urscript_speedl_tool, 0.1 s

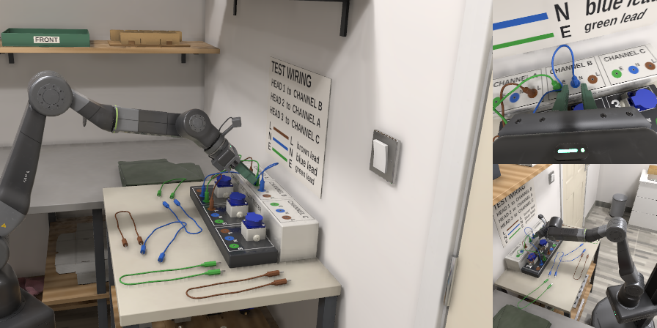R 32 496 1395, 72 68 10, 14 0 -99, 24. Base. Camera 636, 1 31 95, 100 -4 0

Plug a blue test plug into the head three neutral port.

speedl(in_tool([-0.004, 0.001, -0.213, 0.14, -0.15, 0.83]), a=5)
rq_move(193)
set_base([0.000, 0.000, 0.00])
